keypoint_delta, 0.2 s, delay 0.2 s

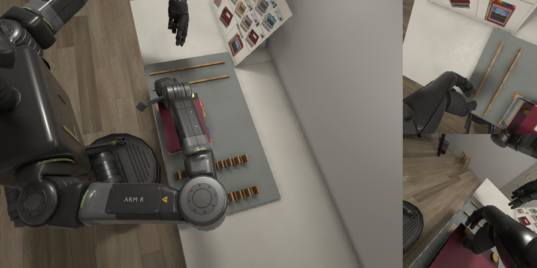R -74 710 373, 0 100 -1, -41 1 91, 27, tips 15 26 124, 24 67 125, 6 68 125, -10 40 66, -22 39 60. L -26 645 592, -15 67 -72, -16 -74 -65, 15, tips 15 -32 125, 24 -62 126, 6 -62 126, -10 -41 66, -21 -40 59. Base. Camera 1592, 9 94 32, 100 -9 0

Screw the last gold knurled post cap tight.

R499500499528501523472500478t500500500i500500500m500500500r500500499l500500500 L500500499500503504498496498t500500500i500501500m500500500r500500499l500500499 B500500500
